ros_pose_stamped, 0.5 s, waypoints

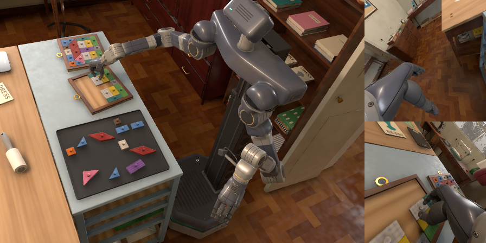R 484 -510 60, 0 0 -100, 56 -83 0, 10, tips 16 29 124, 15 64 126, 7 44 66, -10 42 59, -22 41 54. L 309 419 170, 0 0 -100, -87 -50 0, 96, tips 15 12 123, 21 -106 124, 4 -106 125, -13 -107 122, -28 -104 102. Base. Camera 848 787 1296, -39 -52 -75, -88 46 14
right_pose: {position: {x: 0.4838, y: -0.5098, z: 0.0595}, orientation: {x: -0.956, y: -0.295, z: 0.000, w: 0.002}}
right_gripper: {position: 0.0097}
right_thumb: {thumb_x: 0.0160, thumb_y: 0.0293, thumb_z: 0.1245}
right_index: {index_x: 0.0153, index_y: 0.0642, index_z: 0.1256}
right_middle: {middle_x: 0.0068, middle_y: 0.0440, middle_z: 0.0662}
right_ring: {ring_x: -0.0096, ring_y: 0.0423, ring_z: 0.0587}
right_little: {little_x: -0.0220, little_y: 0.0406, little_z: 0.0535}
left_pose: {position: {x: 0.3095, y: 0.4192, z: 0.1702}, orientation: {x: -0.866, y: 0.499, z: 0.002, w: 0.000}}
left_gripper: {position: 0.0960}
left_thumb: {thumb_x: 0.0151, thumb_y: 0.0120, thumb_z: 0.1231}
left_index: {index_x: 0.0211, index_y: -0.1057, index_z: 0.1242}
left_middle: {middle_x: 0.0040, middle_y: -0.1062, middle_z: 0.1253}
left_ring: {ring_x: -0.0125, ring_y: -0.1069, ring_z: 0.1215}
left_little: {little_x: -0.0281, little_y: -0.1044, little_z: 0.1022}
base: {forward: 0.0000, left: 0.0000, turn_left: 0.000}

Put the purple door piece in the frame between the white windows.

right_pose: {position: {x: 0.4886, y: -0.3311, z: 0.0770}, orientation: {x: -0.896, y: -0.444, z: 0.000, w: -0.001}}
right_gripper: {position: 0.0101}
right_thumb: {thumb_x: 0.0151, thumb_y: 0.0293, thumb_z: 0.1245}
right_index: {index_x: 0.0150, index_y: 0.0644, index_z: 0.1256}
right_middle: {middle_x: 0.0058, middle_y: 0.0423, middle_z: 0.0727}
right_ring: {ring_x: -0.0098, ring_y: 0.0406, ring_z: 0.0665}
right_little: {little_x: -0.0212, little_y: 0.0389, little_z: 0.0592}
left_pose: {position: {x: 0.3095, y: 0.4195, z: 0.1701}, orientation: {x: -0.866, y: 0.499, z: 0.002, w: 0.000}}
base: {forward: -0.0001, left: -0.0002, turn_left: 0.000}
